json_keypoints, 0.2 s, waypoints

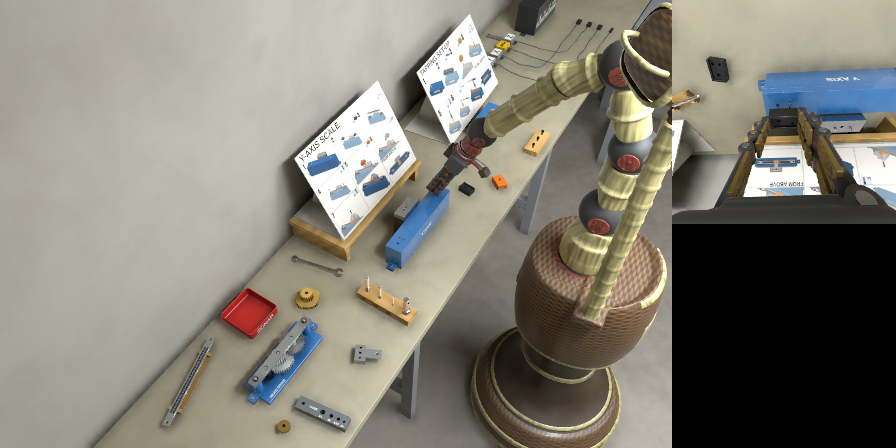R 505 -10 133, 42 -4 -91, 8 100 -1, 44. Base. Camera 28 1258 1472, 38 -54 -75, -86 -51 -7
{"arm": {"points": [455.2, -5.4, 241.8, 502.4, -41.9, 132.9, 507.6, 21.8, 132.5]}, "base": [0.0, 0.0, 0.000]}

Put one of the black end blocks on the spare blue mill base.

{"arm": {"points": [453.6, -7.1, 234.5, 500.9, -38.5, 125.6, 505.6, 14.0, 125.2]}}
